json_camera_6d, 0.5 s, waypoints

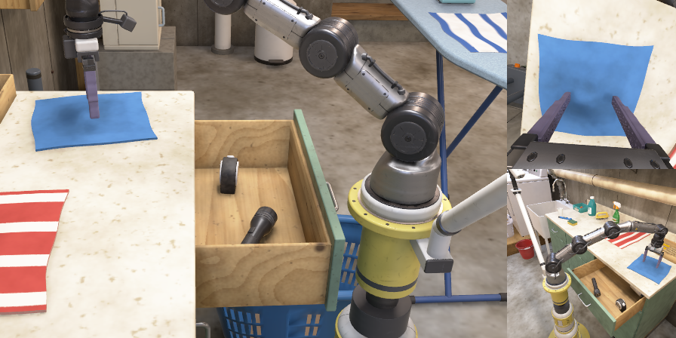R -315 -131 1249, -3 86 51, 28 49 -82, 80. Camera 1473, 4 -86 -51
{"arm": {"position": [-0.315, -0.131, 1.249], "rotation": [0.959, -0.119, 0.258, 0.282, 0.495, -0.822], "gripper": 0.080}}

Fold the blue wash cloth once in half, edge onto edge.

{"arm": {"position": [-0.324, -0.108, 1.261], "rotation": [0.959, -0.115, 0.259, 0.281, 0.497, -0.821], "gripper": 0.080}}
